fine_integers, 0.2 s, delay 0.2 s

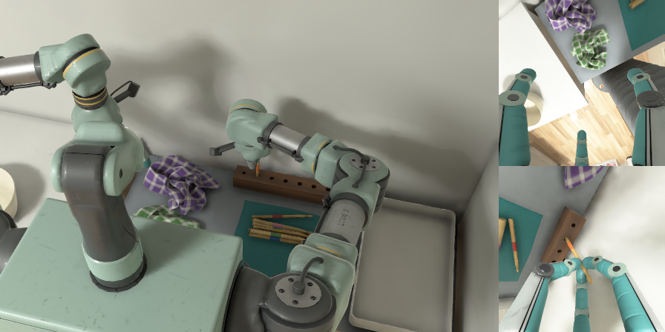R 637 -38 133, 47 0 -88, 88 0 47, 4, tips 0 -10 146, 9 5 146, -9 5 146. L 397 219 317, 0 0 -100, 0 -100 0, 142, tips 0 82 147, 71 -41 147, -71 -41 147. Camera -302 -239 1205, 63 15 -76, 24 -97 0
63748,-3757,13252,19462,19530,4805,441,0,-966,14554,901,493,14614,-932,523,14595,39708,21898,31661,31396,8,-32,14210,0,8201,14657,7110,-4105,14652,-7109,-4105,14653

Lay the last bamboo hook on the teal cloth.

63831,-3840,14269,19457,19524,4813,0,0,-560,14280,100,150,14206,-157,190,14201,39707,21900,31660,31401,16,-34,14210,0,8202,14656,7110,-4105,14652,-7110,-4105,14652
